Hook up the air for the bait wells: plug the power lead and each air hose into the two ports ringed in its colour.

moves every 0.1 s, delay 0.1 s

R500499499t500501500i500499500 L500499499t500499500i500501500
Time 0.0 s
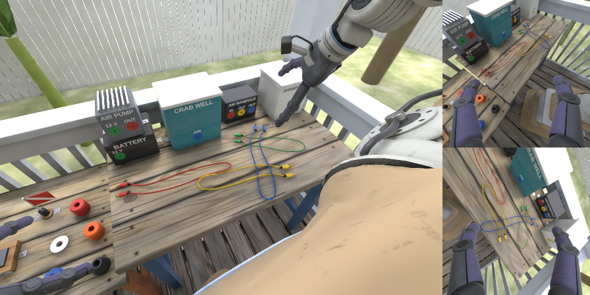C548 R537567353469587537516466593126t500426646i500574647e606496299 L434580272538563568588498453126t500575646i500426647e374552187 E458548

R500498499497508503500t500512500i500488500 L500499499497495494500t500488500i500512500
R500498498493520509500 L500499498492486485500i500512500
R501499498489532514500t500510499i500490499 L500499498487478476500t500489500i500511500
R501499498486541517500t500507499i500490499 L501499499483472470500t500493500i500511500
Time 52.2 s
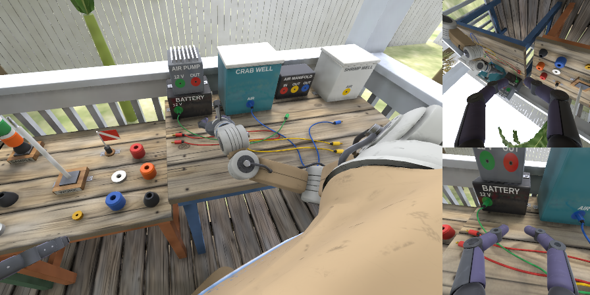C548 R492615388474542587596499529026t500478646i500522646e562603310 L435581271538563568419558492026t500522646i500479646e374544184 E458548

hold
hold
hold
hold
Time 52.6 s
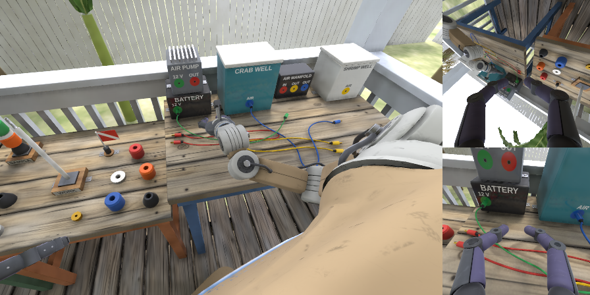C548 R492615388474542587596499529026t500478646i500522646e562603309 L435581271538563568419558492026t500522646i500479646e373544183 E458548

hold
hold
R509500501501502500500
R519501503501505500500
R531503507502509500500
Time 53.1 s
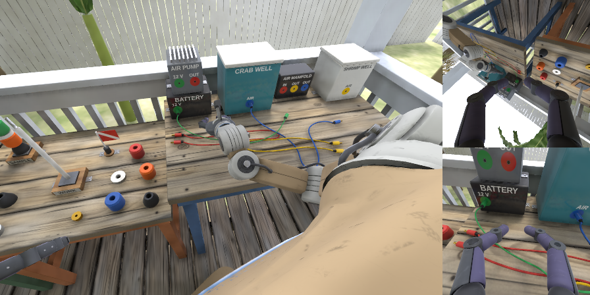C548 R493615388475542587596499528026t500478646i500522646e562603309 L435581271538563568419558492026t500522646i500479646e373544183 E458548

R541505510503513500500
R547505511503514500500e510499497
R547505511503514500500e510498498
R548506511503515499500e508499498
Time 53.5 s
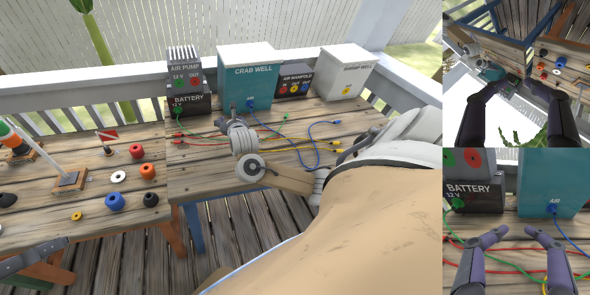C548 R510617392489539591599498512026t500478646i500522646e567603307 L435581271538563568419558492026t500522646i500479646e373544183 E458548

R546506511503514499500
R547506511503514500500
R548505511503515500500
R547506511503515500500
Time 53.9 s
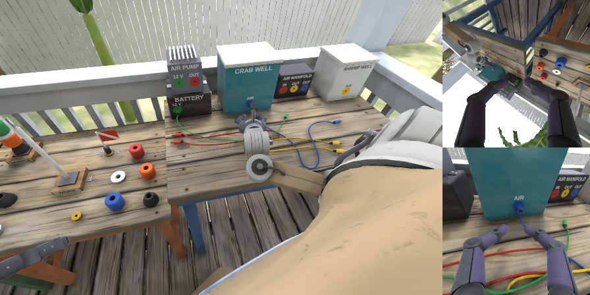C548 R531620397509535593600498491027t500478646i500522646e572602306 L435581271538563568419558492026t500522646i500479646e373544183 E458548

R546506511503514500500e503497503
R546506511503514499500e503497505
R545506511503514499500e499498505
R538511512503514500500e491501505
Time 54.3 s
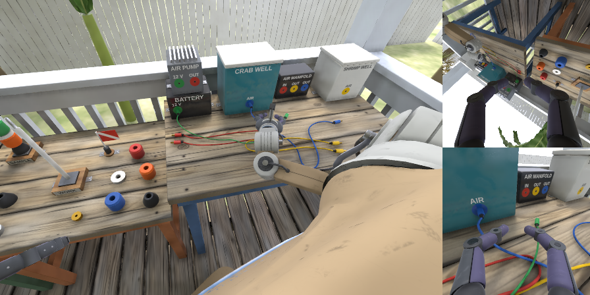C548 R552623402529531591595498470027t500478646i500522646e574601306 L435581271538563568419558492026t500522646i500479646e373544183 E458548

R529515512503513500500
R516516509502510500500
R507513506501507500500
R502507502500504500500
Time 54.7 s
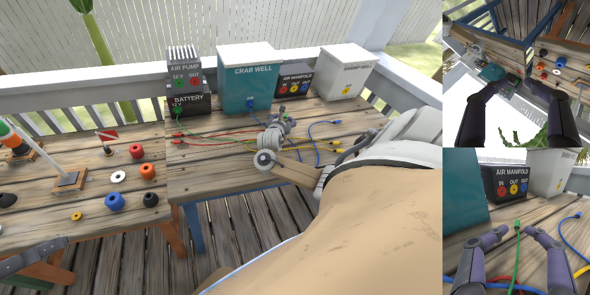C548 R565630407546527585588500453027t500478646i500522646e568602308 L435581271538563568419558492026t500522646i500479646e373544183 E458548

hold
hold
R506500507500499500500
R510503515
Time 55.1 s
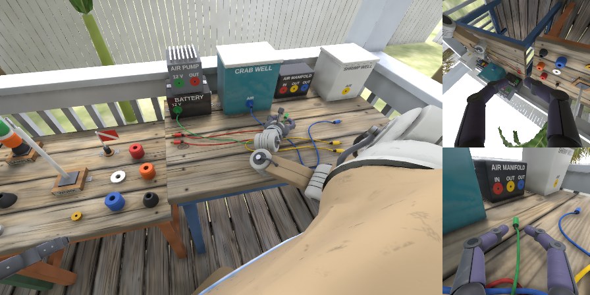C548 R566632408549527583586500450027t500478646i500522646e565603309 L435580271538563568419558492026t500522646i500479646e373544183 E458548

R511506518500499500500
R511508517t500504500i500495500
R507508510500499501500
R503507504t500504500i500495500
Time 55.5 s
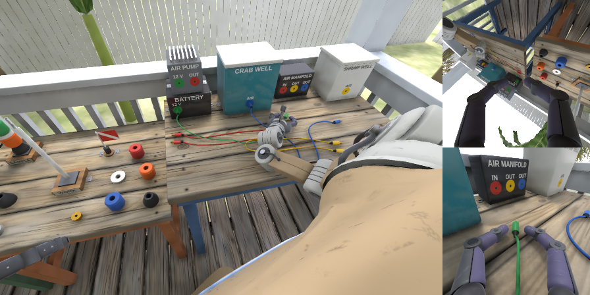C548 R570635416548526584587499450025t500479646i500521646e564601312 L435580271538563568419558492026t500522646i500479646e373544183 E458548

Rt500504500i500495500
Rt500504500i500495500
Rt500504500i500495500
R501499499t500504500i500495500
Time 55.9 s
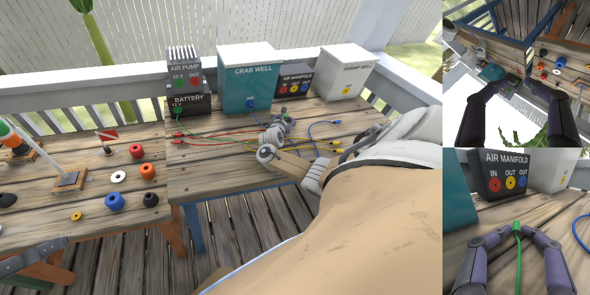C548 R571637417547527584587500451014t500485646i500515647e564601312 L435581271538563568419558492026t500522646i500479646e373544183 E458548

Rt500505498i500491496
Rt500516492i500475487
Rt500525486i500464477
Rt500519490i500472484
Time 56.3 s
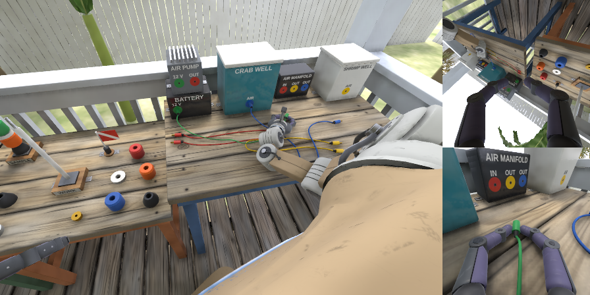C548 R571637417547527584587500451009t500486646i500513646e564601312 L435581271538563568419558492026t500522646i500479646e373544183 E458548

R500497499t500512495i500481491
R500491499500498500500
R500483499500497501500e517496499
R493475497501495502500e521495498
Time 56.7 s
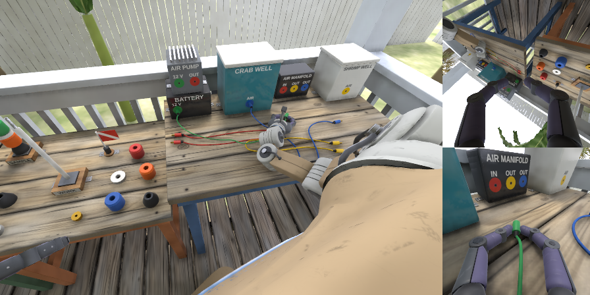C548 R571636417546527584588500452009t500487645i500512646e565601312 L435581271538563568419558492026t500522646i500479646e373544183 E458548

R483471495501493502500
R470474492501492502500t500514494i500479490
R458479489501492502500t500517492i500475487
R452481488501492502500t500520490i500471484
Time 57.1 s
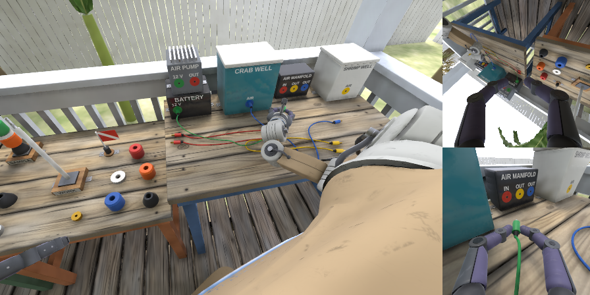C548 R563626415537528589592503461009t500487645i500512646e572600311 L435580271538563568419558492026t500522646i500479646e373544183 E458548

R451482488500492502500t500522488i500468481e483503503
R451482488501492502500t500521489i500469482e481503504
R451483488501492502500t500516492i500475487e478504503
R451483488501492502500t500511495i500481491e475504502
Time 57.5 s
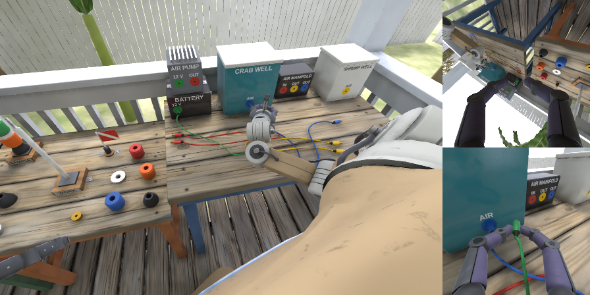C548 R542619411525528593596506472008t500487645i500512646e566601311 L435581271538563568419558492026t500522646i500479646e373544183 E458548

R450483488500492502500e473503502
R451484488500492502500t500512495e470504497
R452484488501492502500e467505493
R452483487501492502500e465504491
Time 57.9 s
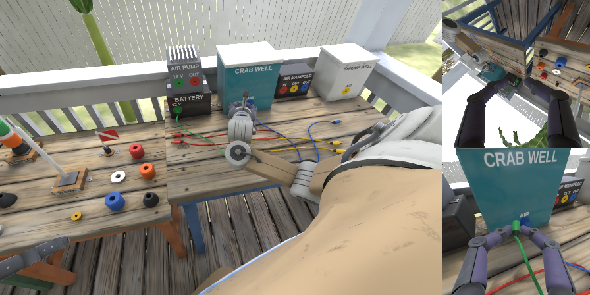C548 R519612406513529595598509484009t500487645i500512646e554603311 L435581271538563568419558492026t500522646i500479646e373544183 E458548

R451483488501492502500e465502491
R452483488501492503500
R451483488500492503500
R452483488500492502500
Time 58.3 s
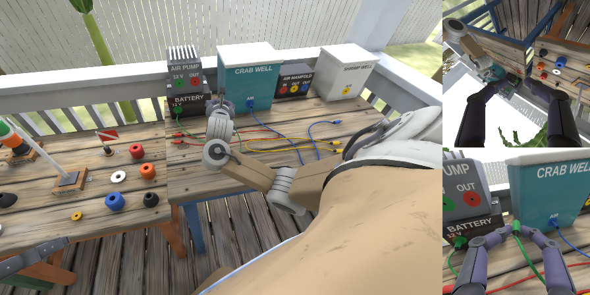C548 R497605401501528596599513496009t500487645i500512646e540604307 L435581271538563568419558492026t500522646i500479646e373544183 E458548

R453484489501492502500
R455485491501492502500
R458486494500491502500e481491504
R468492505500491503500e492492509
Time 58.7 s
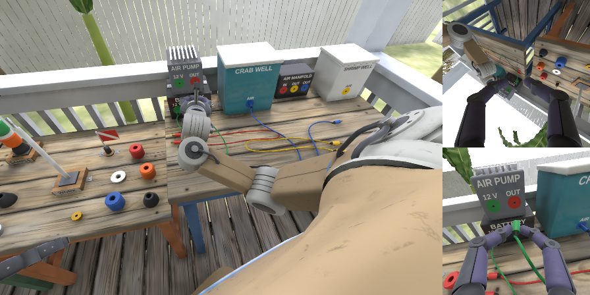C548 R476598397489527596599516507009t500487645i500512646e527601306 L435581271538563568419558492026t500522646i500479646e373544183 E458548

R480498516500492503500t500516493i500477489e501495512
R491502519500494502500t500519491i500473486
R498502516500496501500t500521489i500470482
R501501509t500523487i500466479
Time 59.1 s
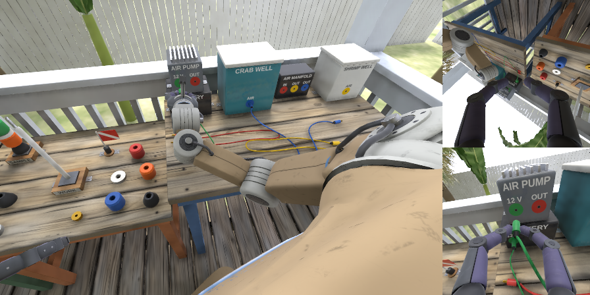C548 R464597402477526594597519518008t500487645i500512646e526598311 L435580271538563568419558492026t500522646i500479646e373544183 E458548

Rt500522488i500467480
R502499500500499500500t500516492i500475487
Rt500511495i500481491
hold
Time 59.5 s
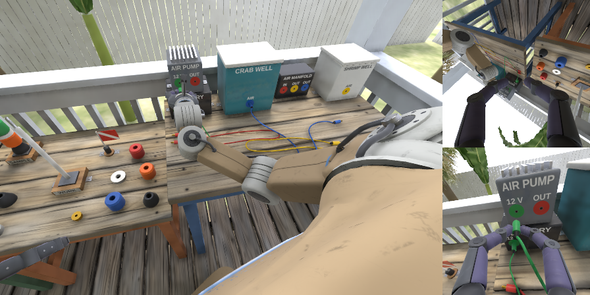C548 R464597404476526593596519520008t500487645i500512646e527598311 L435580271538563568419558492026t500522646i500479646e373544183 E458548

hold
hold
R502498500
hold
hold
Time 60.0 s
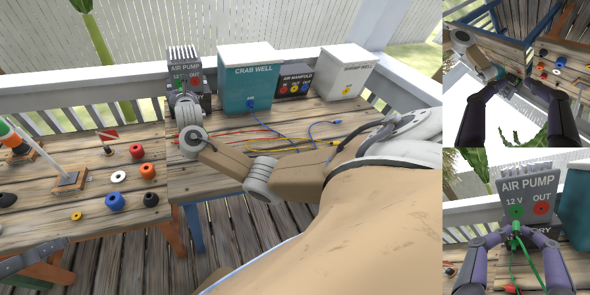C548 R464597404475527593596519520009t500487645i500512646e527598311 L435580271538563568419558492026t500522646i500479646e373544183 E458548

hold
R501499503500501501500t500517492i500475487
R500499507t500518491i500474486
R498498509500502500500i500473485
R497498510500502500500t500518491
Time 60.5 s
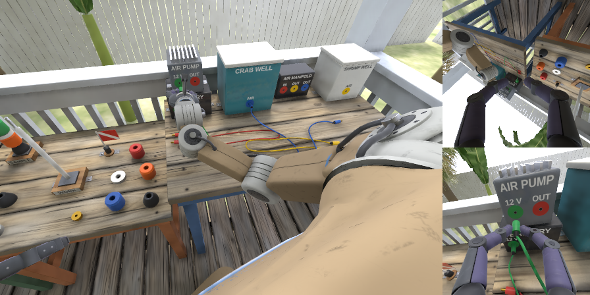C548 R464598406476526593596520519008t500487645i500512646e526598312 L435580271538563568419558492026t500522646i500479646e373544183 E458548

R498499510500502500500
R498499510500502500500
R499498509500502500500
R499498509
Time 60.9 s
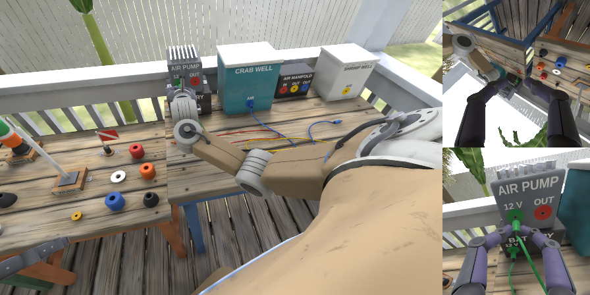C548 R463598411479527594597519516008t500487645i500512646e522595314 L435580271538563568419558492026t500522646i500479646e373544183 E458548

R499499510
R499499511
R501499512t500520490i500470483
R501499514t500524488i500465479
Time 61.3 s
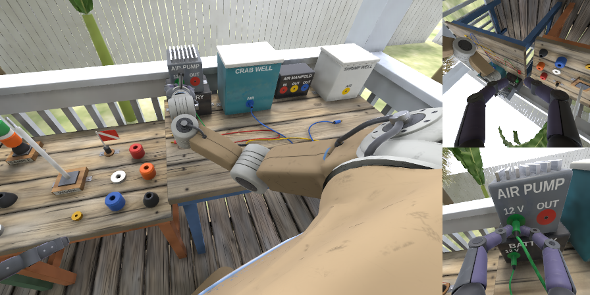C548 R462598415480527594597519515008t500487645i500512646e520592316 L435580271538563568419558492026t500522646i500479646e373544184 E458548

Rt500527484i500461473
Rt500530481i500456468
R502498503t500533478i500453462
R503498497t500536475i500450457
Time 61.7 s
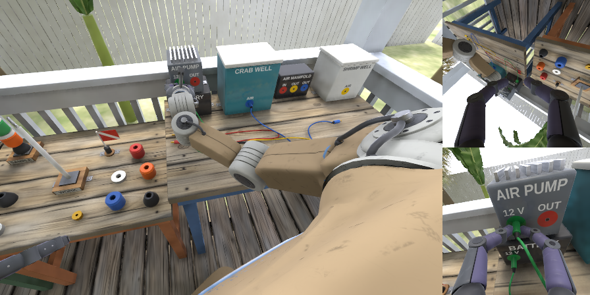C548 R461598417480527594597519515007t500488644i500512645e519591318 L435580272538563568419558492026t500522646i500479646e373544185 E458548

R503498497
hold
hold
hold
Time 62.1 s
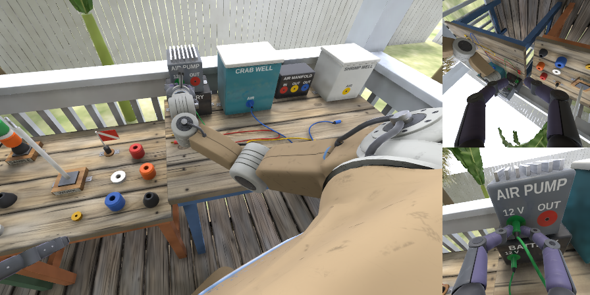C548 R462598415480527594597519515007t500488644i500512645e520592316 L435581271538563568419558492026t500522646i500479646e374544183 E458548

R502498498t500529483i500458471
R502498499t500510495i500483493
R502498498t500499500i500501500
R502498497t500497500i500503500
R503497492500497500500t500496500i500505500
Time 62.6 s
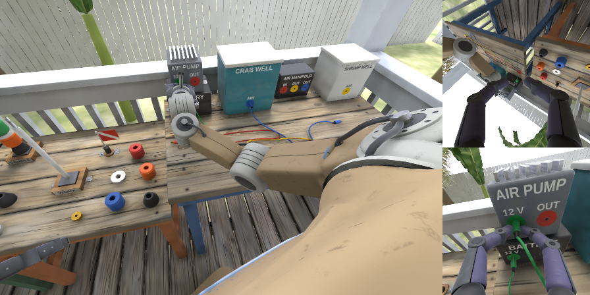C548 R462598415480527594597519515010t500486644i500513646e520592316 L435580271538563568419558492026t500522646i500479646e374544183 E458548

R505495486500494499500t500494500i500507500e518510499
R507492479500489497500t500495501i500506500e529514498
R508490473500485496500t500496501e536516496
R507485471500483496500t500498501i500502501
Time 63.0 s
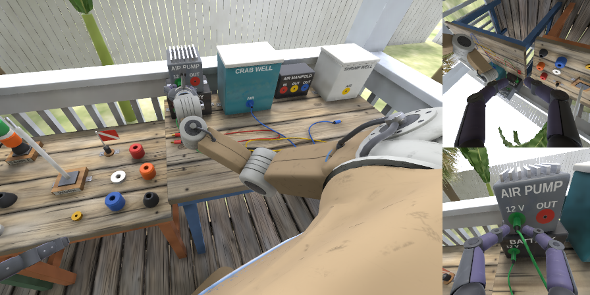C548 R463596409472527592596517524022t500480645i500520646e528596315 L435580271538563568419558492026t500522646i500479646e374544183 E458548

R505482473499482495500
R504484475499482495500
R503491477500482495500
R503505478500482495500
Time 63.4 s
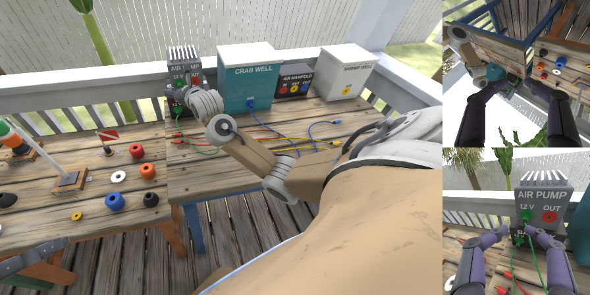C548 R464590398452531582588511547027t500478646i500522647e541601313 L435581271538563568419558492026t500522646i500479646e373544183 E458548

R504517479499483496500
R505524478499482496500e519505493
R507525479499482496500
R509526479499481495500
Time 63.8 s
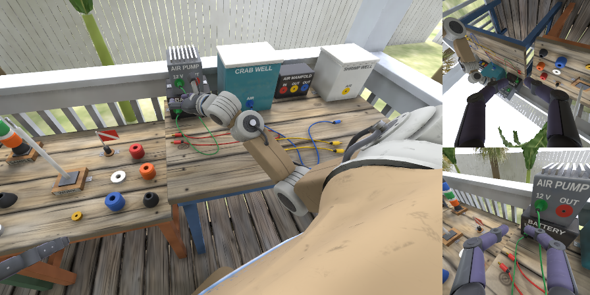C548 R465596388435535568573505568026t500478646i500522647e549605308 L435581271538563568419558492026t500522646i500479646e373544183 E458548

R510526480498481495500
R510526482498482495500
R510527485498482495500
R510528493499482495500
